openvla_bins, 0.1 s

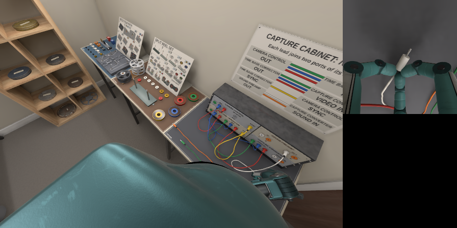R 459 359 640, 0 55 83, -93 32 -20, 4, tips 0 -15 136, 9 5 135, -4 3 135. Base. Camera 1614, 0 -55 -84

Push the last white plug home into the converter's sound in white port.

130 123 123 116 118 106 0 128 128 128 128 128 128 128 128 128 128 128 128
